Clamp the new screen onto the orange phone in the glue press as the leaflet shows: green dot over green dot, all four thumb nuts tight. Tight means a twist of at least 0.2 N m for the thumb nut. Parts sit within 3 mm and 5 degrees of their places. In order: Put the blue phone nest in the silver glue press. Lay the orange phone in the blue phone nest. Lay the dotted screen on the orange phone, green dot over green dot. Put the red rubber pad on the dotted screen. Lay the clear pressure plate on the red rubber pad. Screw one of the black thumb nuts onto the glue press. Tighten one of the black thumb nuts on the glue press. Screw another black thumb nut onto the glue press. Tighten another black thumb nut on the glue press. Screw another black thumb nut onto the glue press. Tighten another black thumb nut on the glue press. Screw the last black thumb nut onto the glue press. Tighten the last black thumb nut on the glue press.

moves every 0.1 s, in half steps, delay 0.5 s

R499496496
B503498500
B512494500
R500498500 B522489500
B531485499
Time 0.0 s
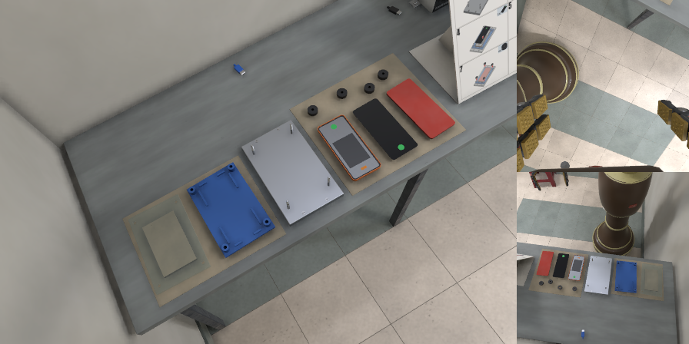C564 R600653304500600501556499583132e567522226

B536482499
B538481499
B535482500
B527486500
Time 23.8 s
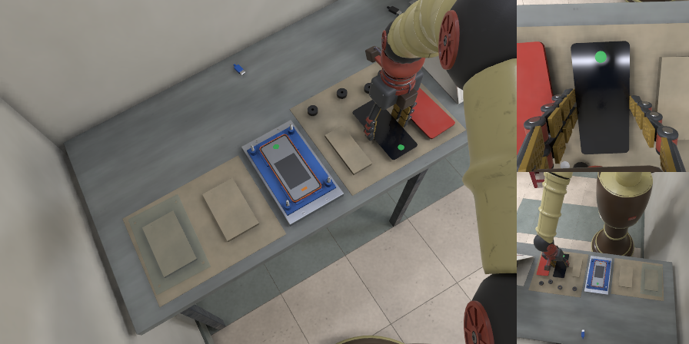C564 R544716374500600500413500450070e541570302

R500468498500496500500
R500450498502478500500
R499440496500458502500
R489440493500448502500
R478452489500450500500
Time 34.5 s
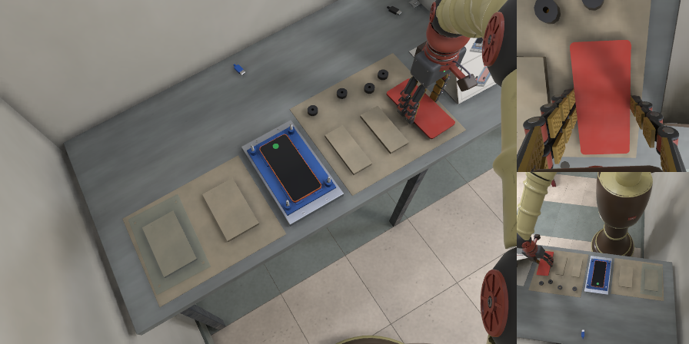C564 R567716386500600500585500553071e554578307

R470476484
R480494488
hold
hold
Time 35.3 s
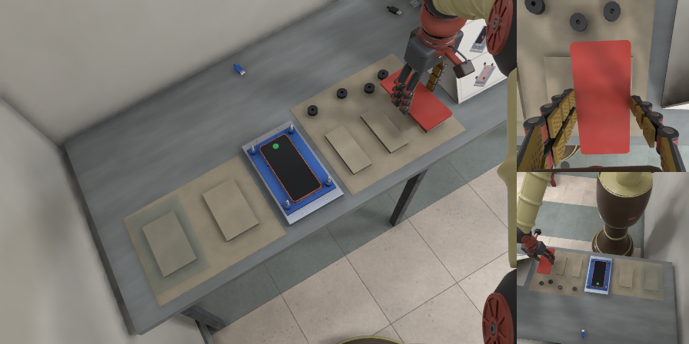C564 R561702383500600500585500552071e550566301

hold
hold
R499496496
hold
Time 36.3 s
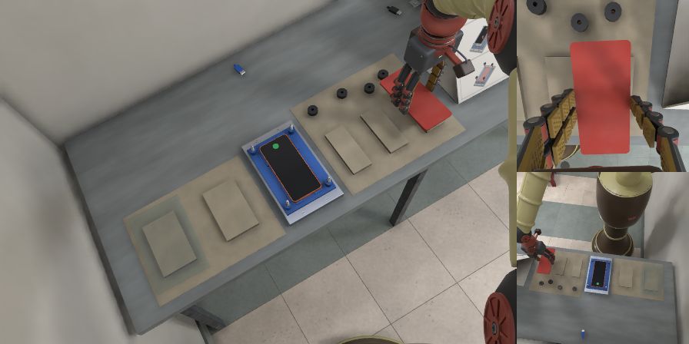C564 R560701383500600500585500552071e549566301

R410496457
R409496455498502500500
R409496455
R409496455500502502500
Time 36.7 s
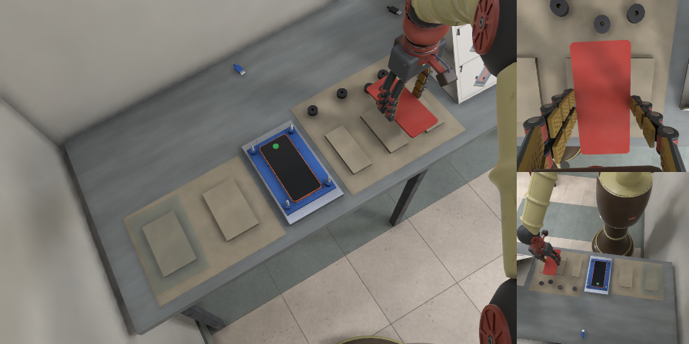C564 R550701378500600501585500552071e545563299

R409496455500502502500
R409496455
R410494457498502502500
R410496457
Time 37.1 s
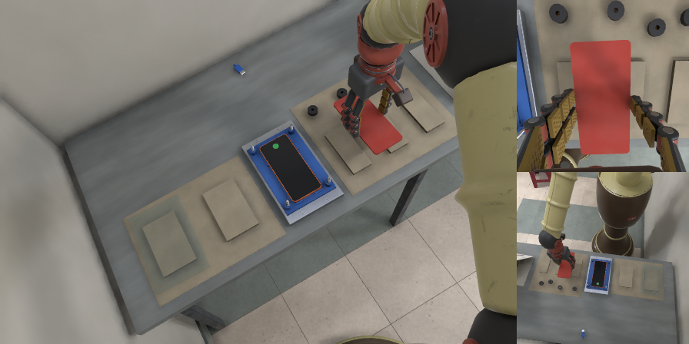C564 R530701369501600500586499550071e535558295

R412498457500502502500
R420504460
R433512466
R461522479
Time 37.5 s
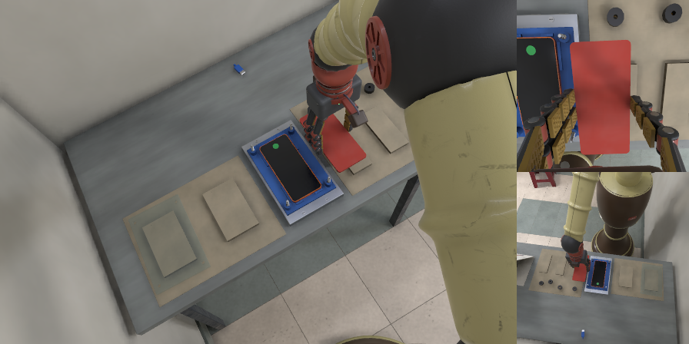C564 R510701360501600500587499549071e524555291

R487528492
R502518498
hold
hold
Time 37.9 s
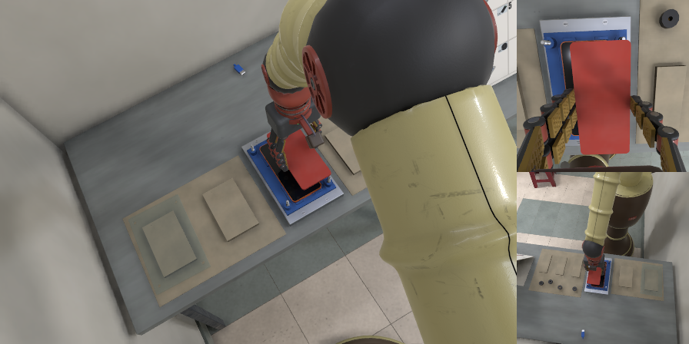C564 R492702352500600500588500548071e514553287

R499494496
R500498498
R500504498
R502512498
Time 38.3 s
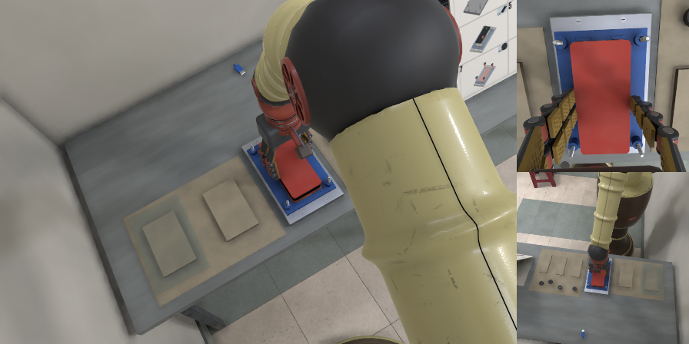C564 R488708351499600500588501548071e510556288

R502514498
R502512498
R500506498
R499504496
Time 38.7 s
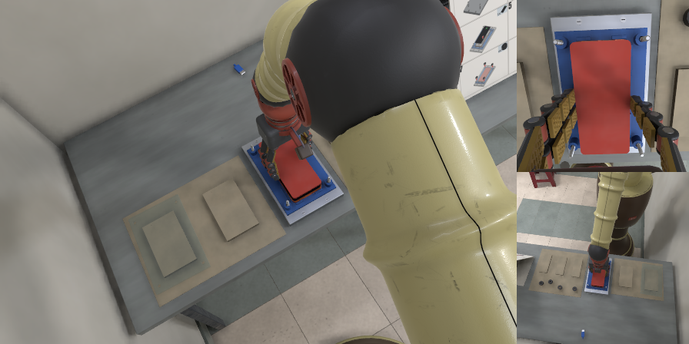C564 R488708351500600500588500548071e510556288

hold
hold
R502498498500502498500
hold
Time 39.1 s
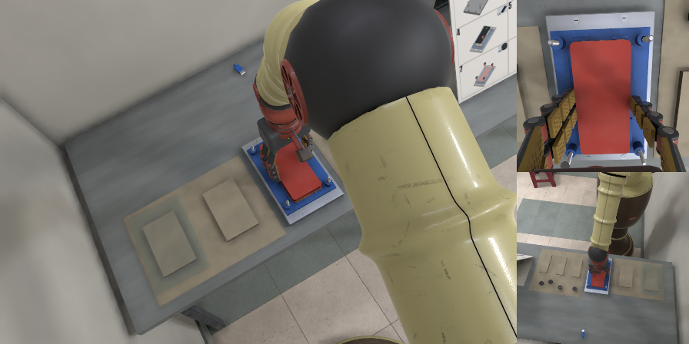C564 R488711351500600500588500548071e510559289

hold
R501498496500500500514
R501498496500500500508
hold
Re489504511
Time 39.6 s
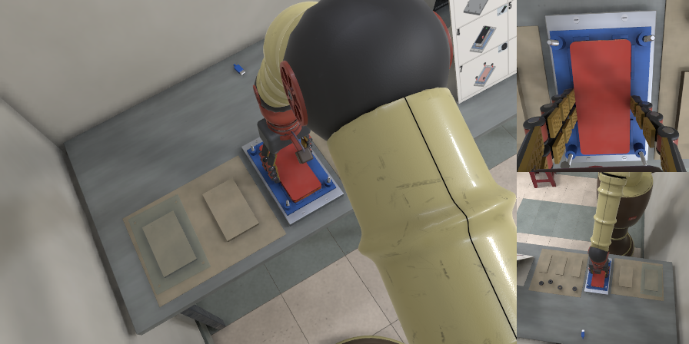C564 R488712351499600500588500548071e510559290

R500496498
hold
hold
hold
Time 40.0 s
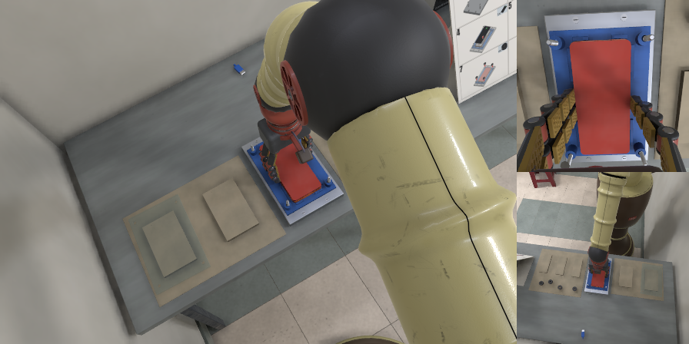C564 R488712351499600500588501548072e510559290

hold
hold
R502498498
hold
hold
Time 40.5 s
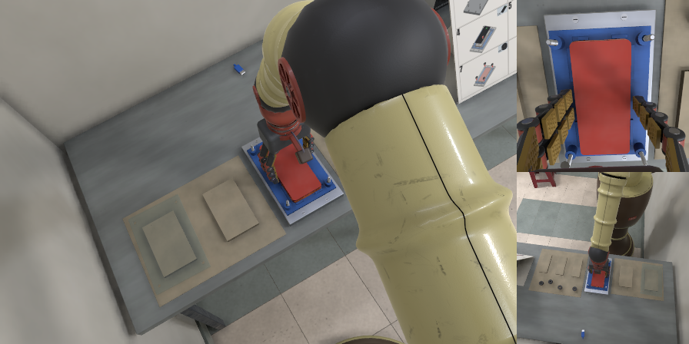C564 R488712351500600500588500548079e509559290

R502496498
hold
R500492498
R500474498
R493456493500500500540
R471450476500500500540
R442458457500500498540
R422476446500500498540
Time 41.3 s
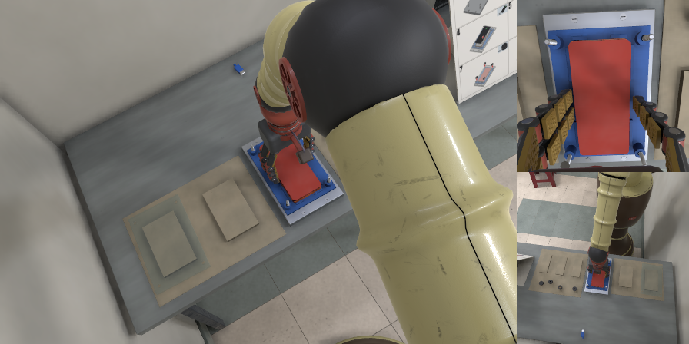C564 R489712351500600500588500548079e510559290

R414490441500502500540
R411498439500502500540
R412496441500502502540
R413498439498502502534
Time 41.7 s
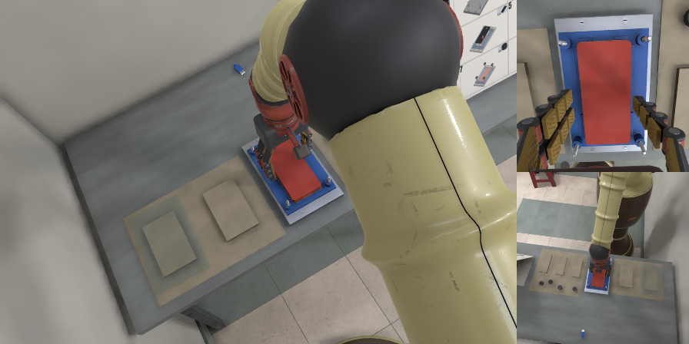C564 R486705349499600500588500548079e509554286

R413498439
R413498439
R411496439500502500500
R411496439
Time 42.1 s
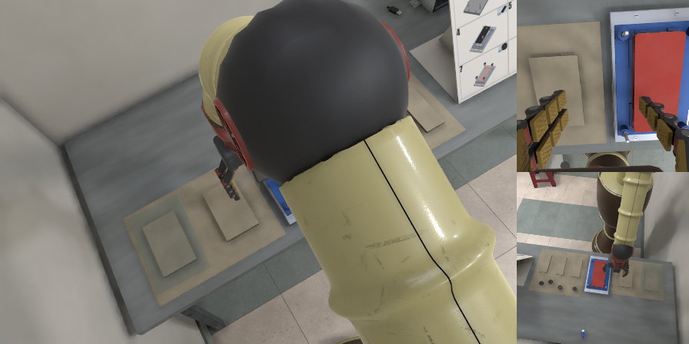C564 R468702337501600501588499547098e499551279

R411496439
R418498442498502502500
R427498449
R449506462
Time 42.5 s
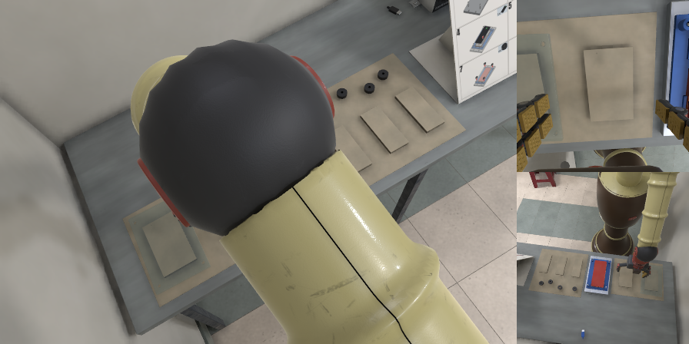C564 R449703324500600500589499546131e489551272

R469512478
R489510491
hold
hold
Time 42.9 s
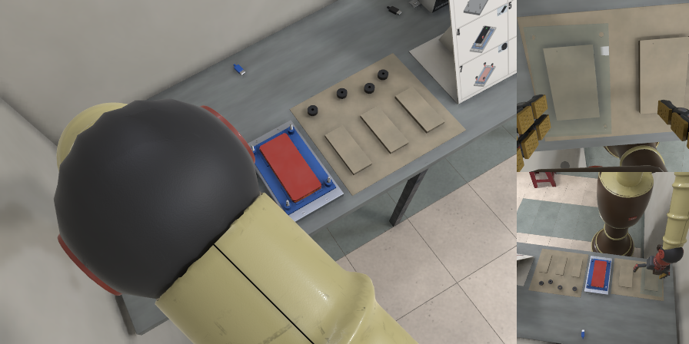C564 R429702312501600501590499545132e478553265

hold
hold
hold
hold
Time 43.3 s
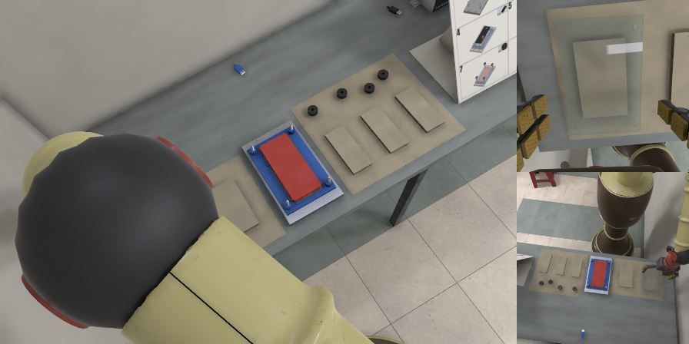C564 R421705306501600500590499544132e473555262

R502498502
hold
hold
hold
R499510506
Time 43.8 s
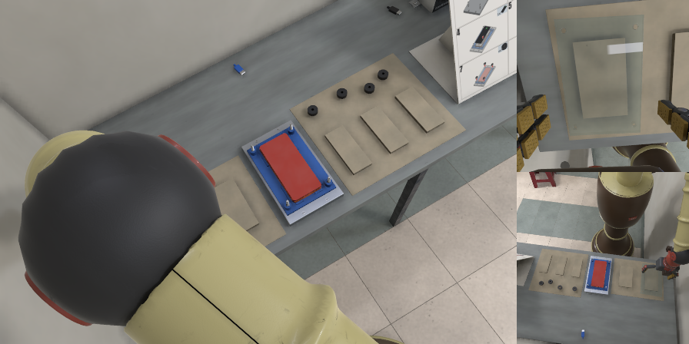C564 R421705306500600500590500544132e473555262

R494526515
R492544519
R492552517500498502500
R499546508
R502532502
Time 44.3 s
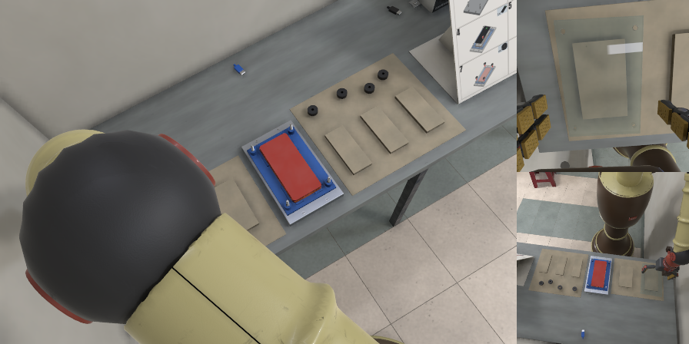C564 R421705306500600500590500544132e473555263

R504522497
R504516497
R502508500
hold
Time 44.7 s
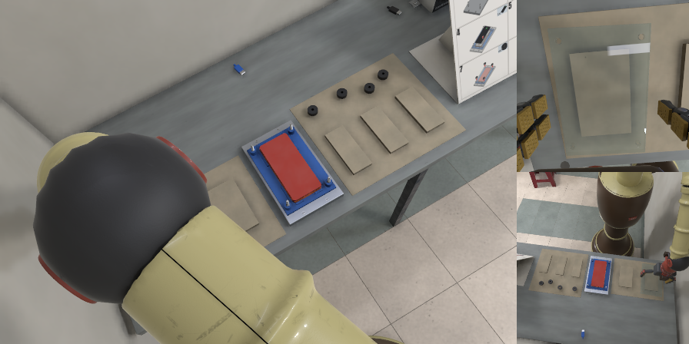C564 R419714310500600500589500545132e470563267

hold
R502496500500500500485
hold
hold
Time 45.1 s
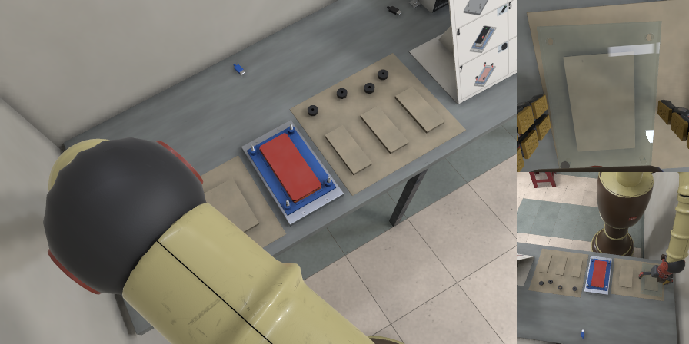C564 R419720310500600500589500545132e468567269

hold
hold
hold
hold
hold
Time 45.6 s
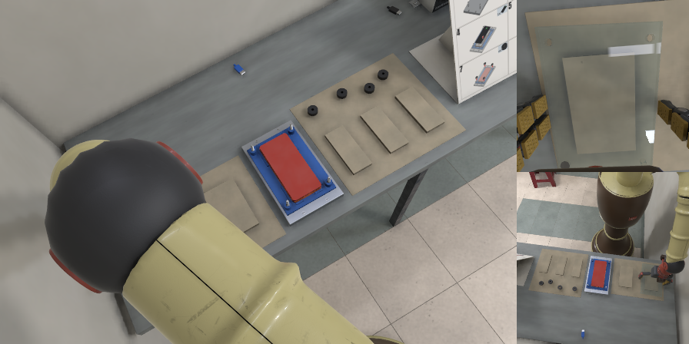C564 R419721310500600500589500545132e468568269

hold
hold
R502478500
R504456499
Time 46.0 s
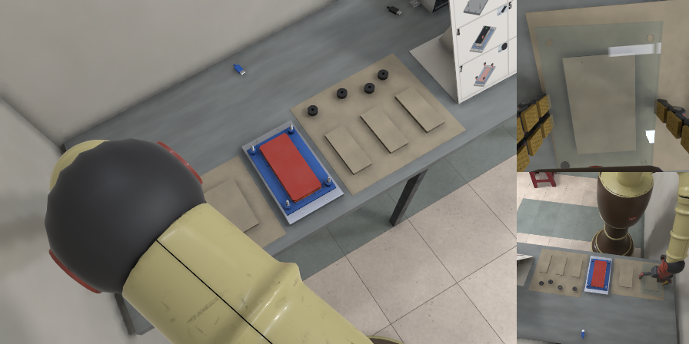C564 R419721310500600500589500545125e468568269

R508430503
R517422506
R526442513
R531474518
R522494513
hold
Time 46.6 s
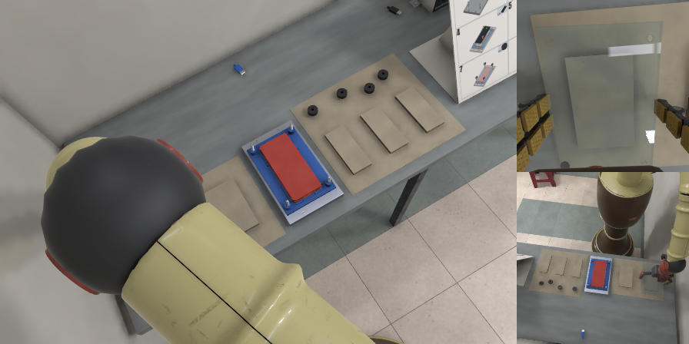C564 R419717310500600500589500545125e469565268

hold
hold
hold
hold
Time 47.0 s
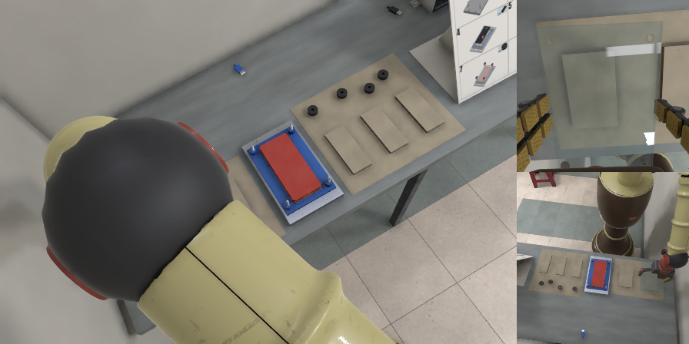C564 R424706313500600500589500545125e475557267

R519496510
R541496523500498500500
R565496536
R583494546
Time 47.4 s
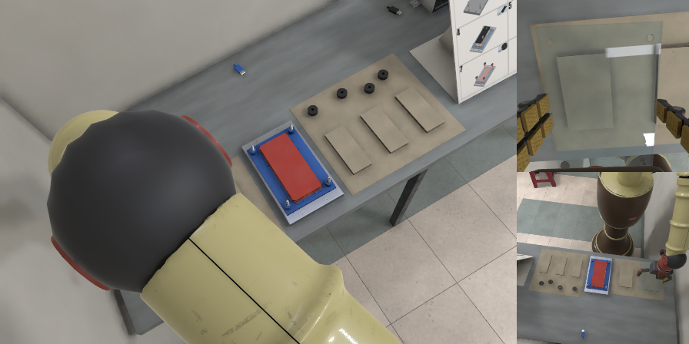C564 R425706314500600500589500545125e475557267

R591496549
R591496551
R591496551502498498500
R589494551
